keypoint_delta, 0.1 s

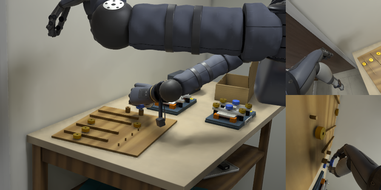R 25 529 1627, 8 51 86, -99 -4 12, 12, tips 14 28 124, 15 65 125, 7 45 63, -10 42 56, -22 42 51. L -164 221 1255, 0 100 0, 95 0 -30, 96, tips 15 12 123, 21 -106 124, 4 -106 125, -13 -107 122, -28 -104 102. Base. Camera 578, 2 29 96, 100 -6 0

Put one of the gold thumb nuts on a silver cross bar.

R500505501488500501512501498t501511497i502489497m500500501r500499501l500500500 B500500500
